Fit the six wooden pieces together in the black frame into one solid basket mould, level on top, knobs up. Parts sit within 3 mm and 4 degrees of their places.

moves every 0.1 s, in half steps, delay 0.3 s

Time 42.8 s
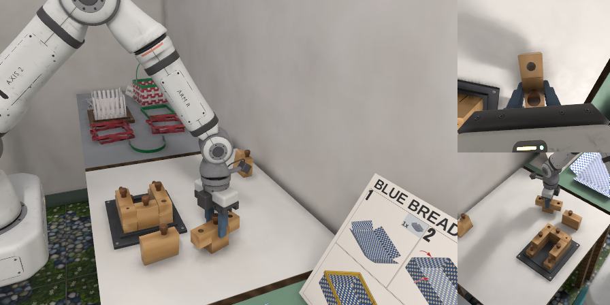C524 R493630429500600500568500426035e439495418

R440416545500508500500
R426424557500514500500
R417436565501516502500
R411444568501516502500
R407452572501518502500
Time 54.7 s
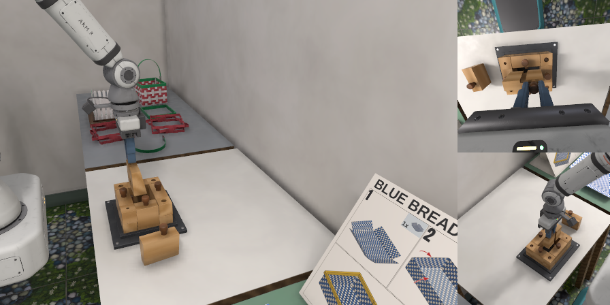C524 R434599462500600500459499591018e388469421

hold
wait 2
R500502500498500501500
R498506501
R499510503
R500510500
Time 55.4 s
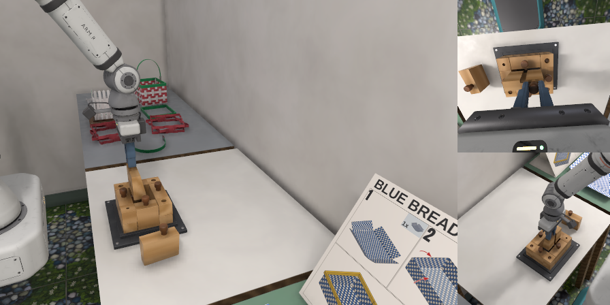C524 R434601462500600500459499591018e389470422

R500510500
R500510500
R500510500
R499510498
R499510498
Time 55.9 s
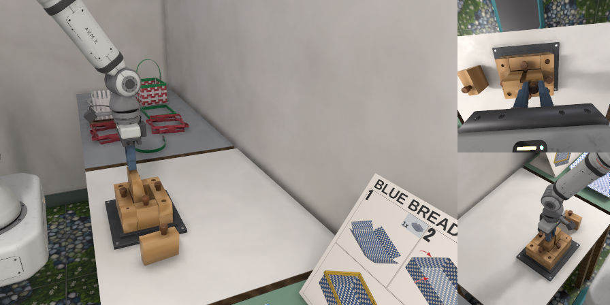C524 R434603462499600500459500591018e391471424

R500510500
R500512500
R500512500
R500510500
R497510499
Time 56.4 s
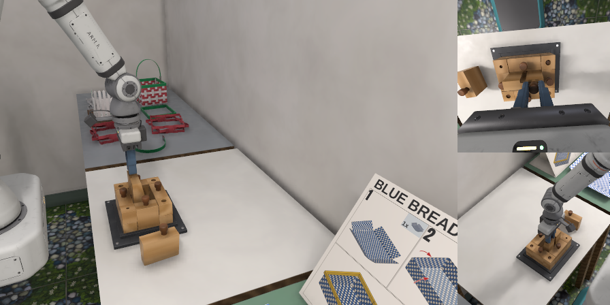C524 R434606462499600500459500591018e394471426

R497510499
R500510500
R500510500
R500510500
R500510500
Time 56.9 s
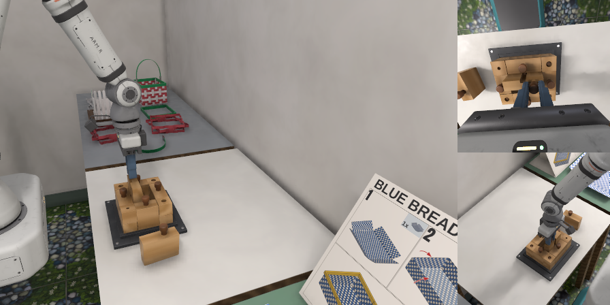C524 R434609462499600500459500591018e396473428

R500510500
R500512500
R499512498
R499510498
R500510500
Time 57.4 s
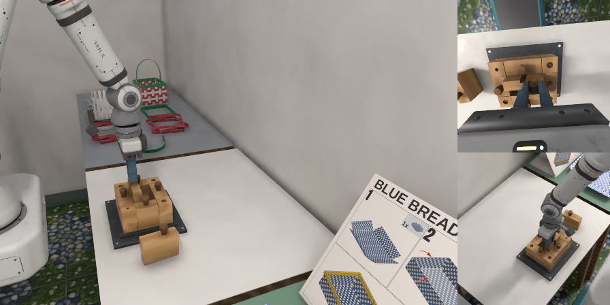C524 R434612462499600500459500591018e398474430

R500510500
R500510500
R500510500
R500510500
R500510500
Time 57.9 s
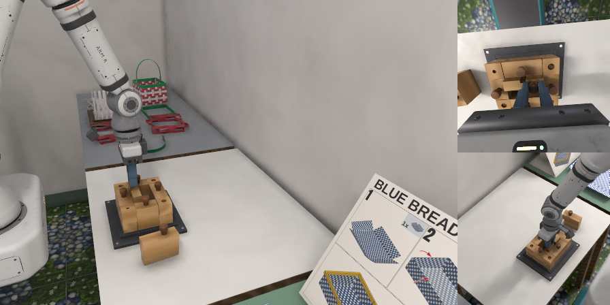C524 R434616462499600500459500591018e400475432

R500510500
R500510500
R500508500
R499504498
hold
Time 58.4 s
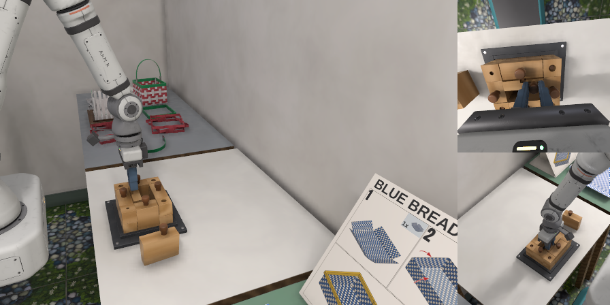C524 R434619462499600500459500591018e403476434

hold
R500500500500500500500
hold
hold
hold
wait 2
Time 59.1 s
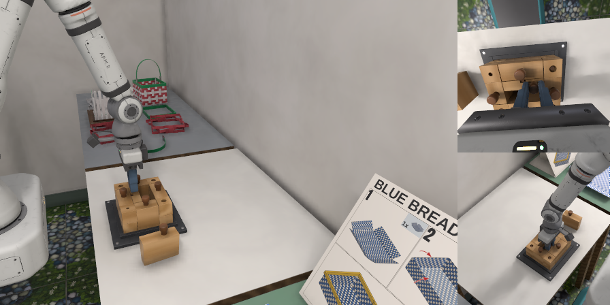C524 R434620462499600500459500591018e403477434

hold
hold
R500498500500500500510
R500500500500500500509
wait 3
R500490500
R500474500
R503450494500508500500
R509428484498518501519
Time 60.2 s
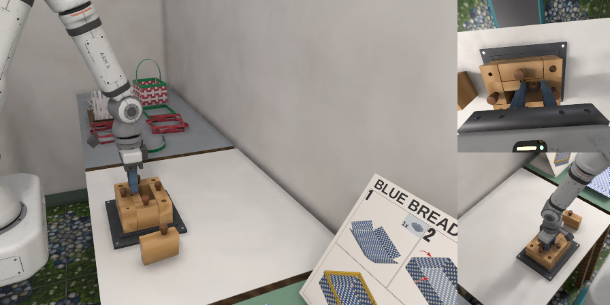C524 R434620462499600500459500591027e403477434

R521426464500538500500
R535442443500562500500
R546468425500578500500
R552492420500584500500
R553510417498586501500
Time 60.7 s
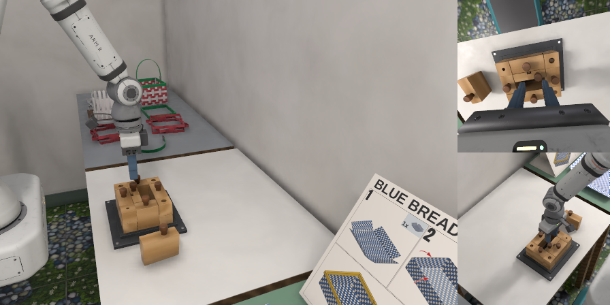C524 R436606458499600500473500596037e394471424

R552520418497586499500
R552528418499586498500
R552536418499584498500
R548540424497570499500
R542540434497548499500
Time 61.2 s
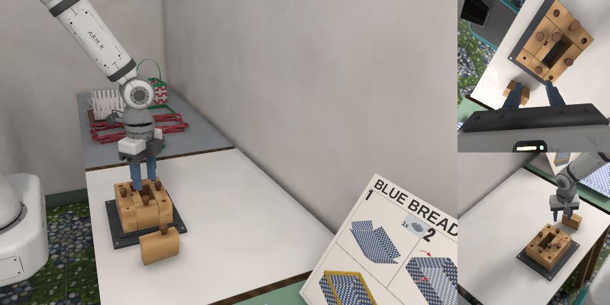C524 R450604438499600501547500588046e397471416

R533534451499528498500
R522526468500512500500
R509516484
R503506494
R501500497499500498500
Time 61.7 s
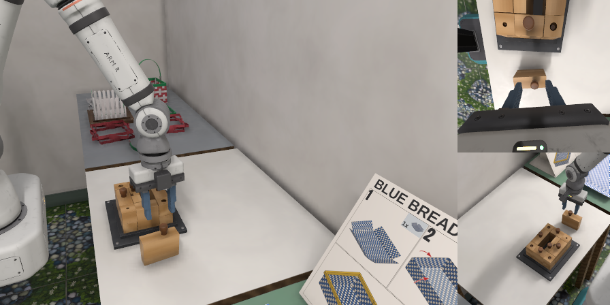C524 R461613420500600500586500551046e411476411

R500500500
hold
hold
hold
R500510500
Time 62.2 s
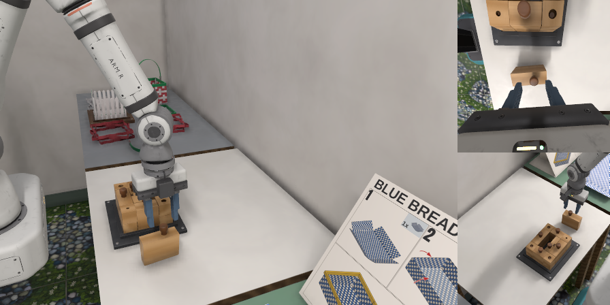C524 R463615417500600500587500550046e414477410

R501522502
R501530502
R499530503500502500460
R498520501500502500460
R500512500500500500460
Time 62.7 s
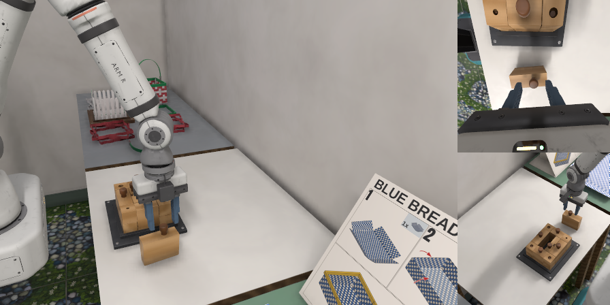C524 R463618418500600500587500550046e416478411

R500504500500500500460
R500500500500500500466
hold
hold
hold
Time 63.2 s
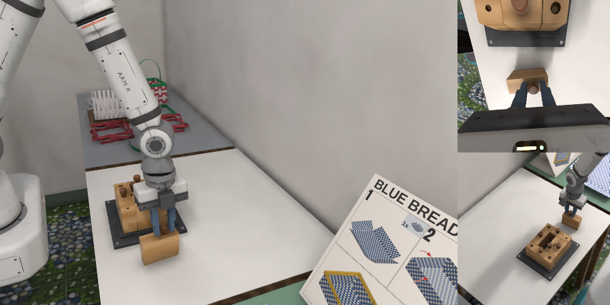C524 R463622418500600500587500549021e420480412

hold
R500480500
R498456501500504500500
R495424507500522500500
R491404516500544500500
R486400528500568500500
R480408540500584500500
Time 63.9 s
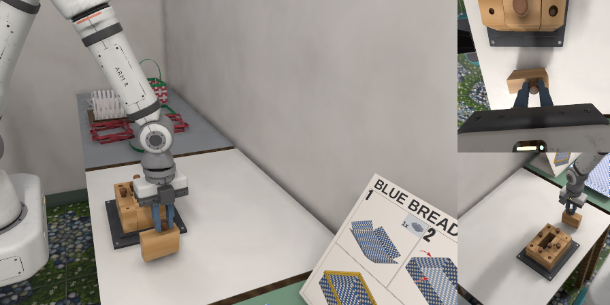C524 R463618418500600500588500548018e416478411

R474422557500592500500
R467436570501594502500
R463454579503596501500
R459472585502596499500
R456494592501592502500
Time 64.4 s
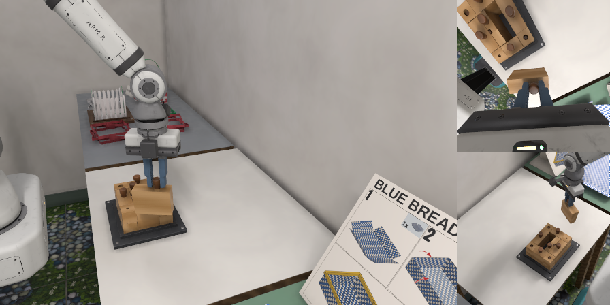C524 R458594427500600499599499487018e394469411

R457516593501586502500
R466542577501562502500
R476560556503536501500
R486558530503516501500
R496544509
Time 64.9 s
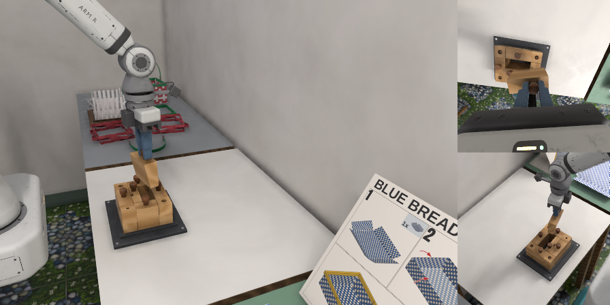C524 R447588449500600499555499417018e386468415

R500522500
hold
hold
hold
R500500500
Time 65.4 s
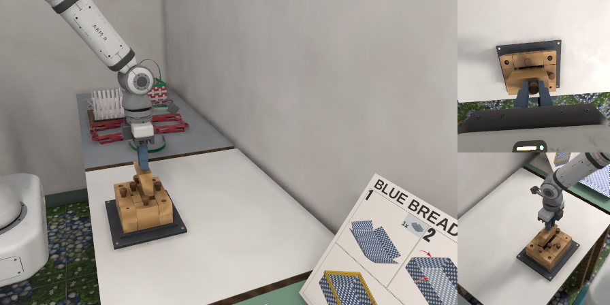C524 R444600457499600500541500409018e394471422

R497502499
R497506499
R500508500
R500510500
R500510500
R500510500
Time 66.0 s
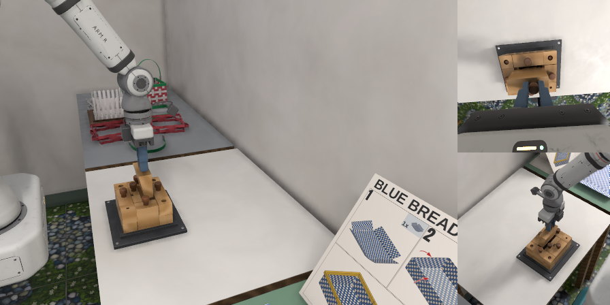C524 R443601457499600500541500409018e394471422

R500510500
R500510500
R500510500
R500510500
R500510500
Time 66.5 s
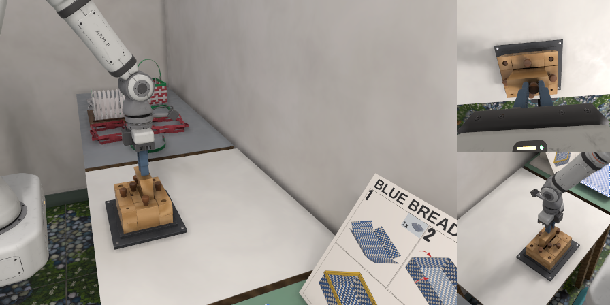C524 R443604457499600500541500409018e396472424

R500510500
R500510500
R500512500
R500512500
R500510500
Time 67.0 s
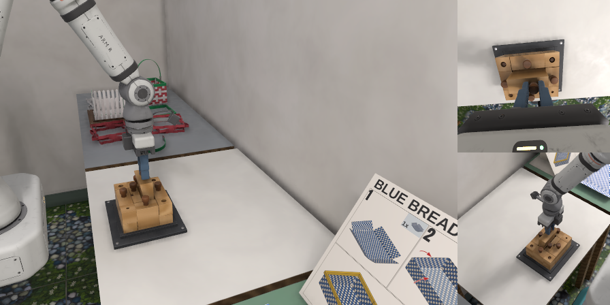C524 R443607457499600500541500409018e399473425

R500510500
R500510500
R500510500
R500510500
R500510500
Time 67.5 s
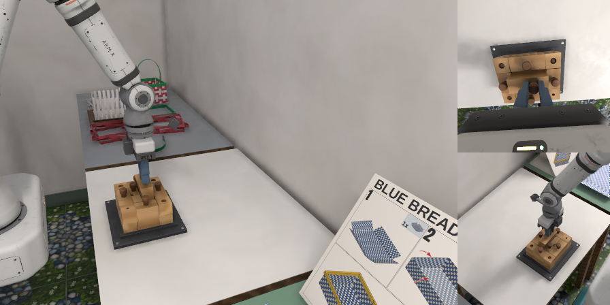C524 R443611457499600500541500409018e401474427

R500510500
R500510500
R502510499
R502510499
R501510502
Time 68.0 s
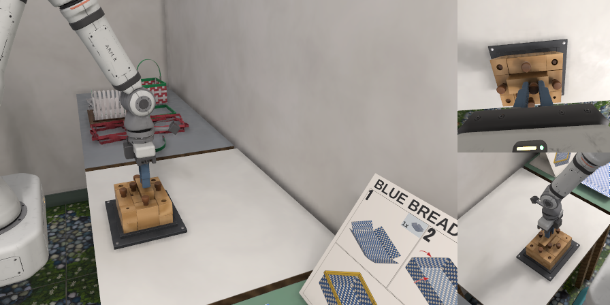C524 R443614457499600500541500409018e403475429

R500510500
R500510500
R500510500
R501510502
R500510500
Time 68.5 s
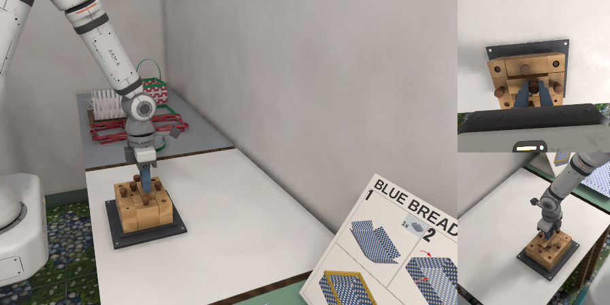C524 R444617457499600500541500409018e406477430

R500510500
R500508500
hold
hold
R500502500500500500510
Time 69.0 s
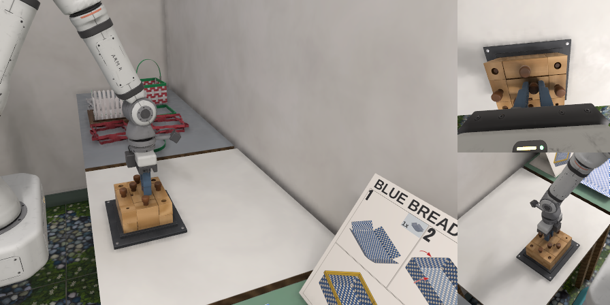C524 R444620457499600500541500409018e408478432

R500502500500500500509
hold
hold
R500496500
R499478498
R499454498
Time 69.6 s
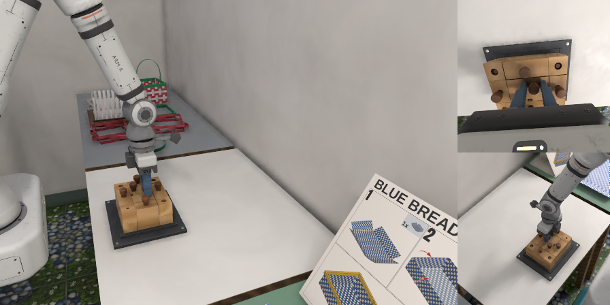C524 R444620457499600499541500409027e409478432

R499418498
R497392499500500500540
R495386496500500500540
R494398497500500500540
R496426497498500501540
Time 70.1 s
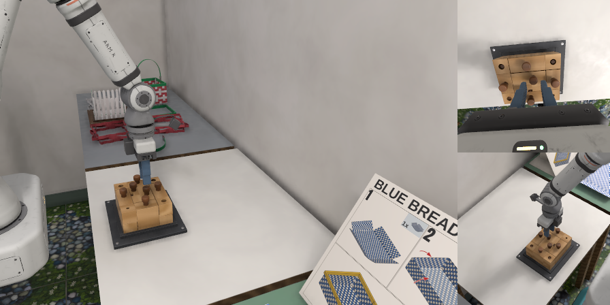C524 R444607457500600500541500409027e401474427

R497452499498500501540
R500478500501500502540
R500492500501500502540
R500500500500500500540
R500502500500500500537
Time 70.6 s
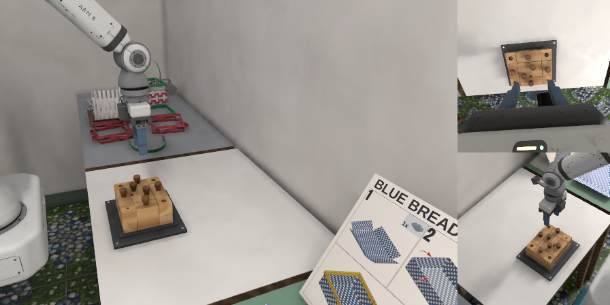C524 R443586457500600500541500409060e385468416

hold
hold
hold
hold
hold
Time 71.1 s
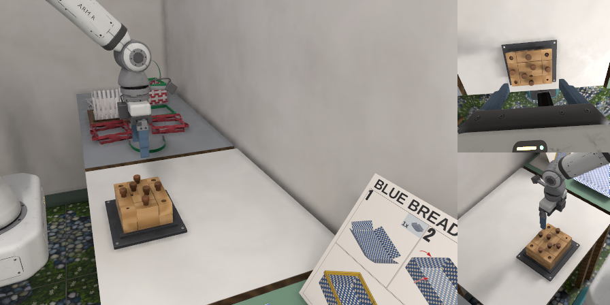C524 R443586456499600500541500409105e384468415

hold
hold
hold
hold
R501500502
hold
R500500500
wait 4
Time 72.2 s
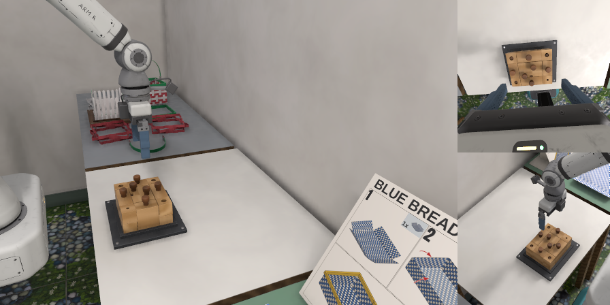C524 R443587457499600500541500409110e385468415

hold
hold
hold
hold
hold
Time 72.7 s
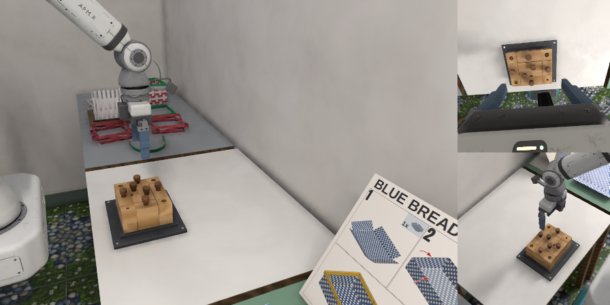C524 R443587456499600500541500409110e385468415

done
